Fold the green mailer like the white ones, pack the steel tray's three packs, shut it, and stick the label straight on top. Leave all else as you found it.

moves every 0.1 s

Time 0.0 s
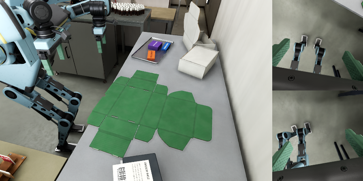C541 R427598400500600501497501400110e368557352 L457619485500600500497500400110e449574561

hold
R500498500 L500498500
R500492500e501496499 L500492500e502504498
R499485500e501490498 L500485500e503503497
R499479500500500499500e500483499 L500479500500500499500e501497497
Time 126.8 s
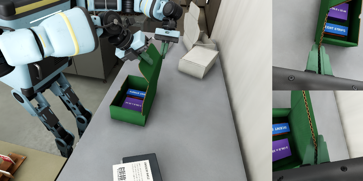C541 R521589392567571519574436479002e428544328 L538606432481585450405498532002e497565517

R497505501491500476500
R498505500492500476500
R499506500492501476500
R500506499492501476500
R500506498491501475500
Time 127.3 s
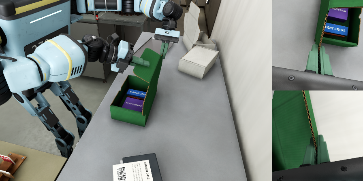C541 R519591393593535513537407490002e425560323 L538606432482585450405498531002e497565517

R500506498491502474500e497540501
R499505498492502477526
R500502498495502487500
hold
hold
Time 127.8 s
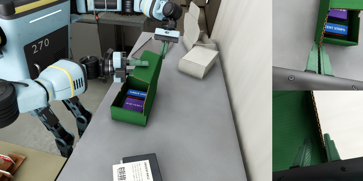C541 R519593393599505510505400499029e424574323 L538606432481585450405498532002e497565517

R500501501501500504504
R500498501505500514500
R500495501508500522503
R499493502509500525500
R498493502508500525500e503454502
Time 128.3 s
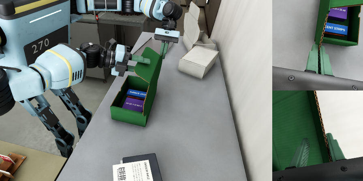C541 R519591393594532511533406491036e425562323 L538606432481585450405498532002e497565517

R497491502508499525504
R496490502509500525500e501465505
R496489502509500525500e503481506
R496488502508500525504e506493507
R494483502509500526500e509493510
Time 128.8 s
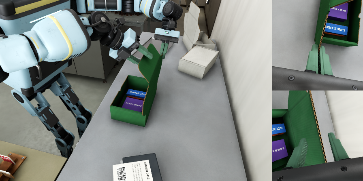C541 R517585393570569518571433480044e427547326 L538606432481585450405498532002e497565517

R491478504509499527505e510486513
R493475503507499522500e510483515
R498475502505500517503
R514481496501501512500
R531489490497502508500
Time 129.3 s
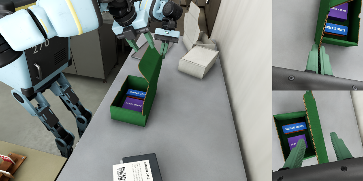C541 R517573393541588525590465475052e433540335 L538606432481585450405498532002e497565517

R532501491497502504500
R521513494498501501500
R509514495499501500500
R503506497
hold
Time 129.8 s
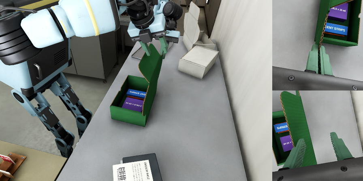C541 R527576390537590521591468474052e439541343 L538606432481585450405498532002e497565517

hold
R493510502498500501509
R486520503497500503512e495503492
R486526503500500507500e499506496
R491528503502500510500
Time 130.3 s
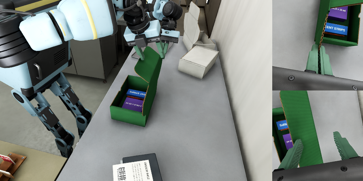C541 R522582391533592520593472474064e438542341 L538606432481585450405498532002e497565517

R496531501503500512500
R500532500504500513500
R502530499504500512500
R504528499503500510489
R504525499502500508500
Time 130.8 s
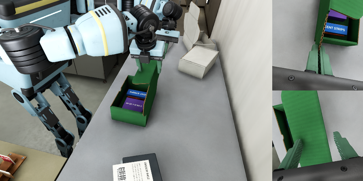C541 R521597392512596525596495473062e444551348 L538606432481585450405498532002e497565517

R504522499502500505470
R506517498501500503500
R508513497500500501468
R506508498
hold
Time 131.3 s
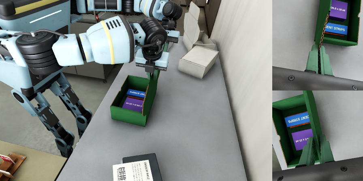C541 R524604391506596527596501474009e446556354 L538606432481585450405498533002e497565517

hold
hold
R501502500500500499497
R501502500500500499517
R500500501
R498497501500500499532
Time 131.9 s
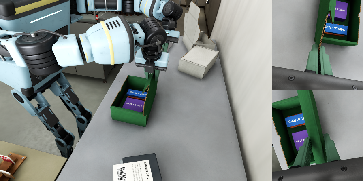C541 R523604391507596527596501473033e446556353 L538606432481585450405498532002e497565517

R496492501500500498500
R495487502499500497519e494489489
R495473502498500493500e491481485
R495462501497500490500e487477482
R493463493497500492500e486480482
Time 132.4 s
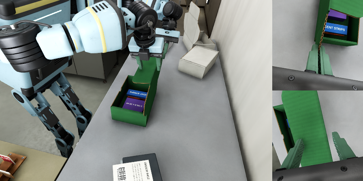C541 R521591391518596524596489474059e442548346 L538606432481585450405498532002e497565517

R489473482498500495488e485486480
R487481461e480492473
R485486443500500499487e477496469
R486494438e477502471
R490497443502499500500e480504477
